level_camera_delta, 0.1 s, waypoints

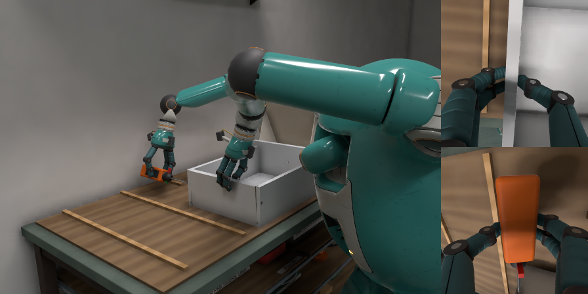R -225 398 1281, -23 94 -24, 62 33 72, 35, tips 0 -23 144, 12 30 147, -12 29 147. L 17 367 1076, -26 95 19, 64 2 76, 8, tips 0 10 143, 12 -15 146, -12 -15 146. Base. Camera 480, -1 24 97, 100 3 0

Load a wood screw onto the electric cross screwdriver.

R506502493500499497486t500530486i500470489m500471489 L495499505502501500492t500472482i500525488m500526487 B500500500
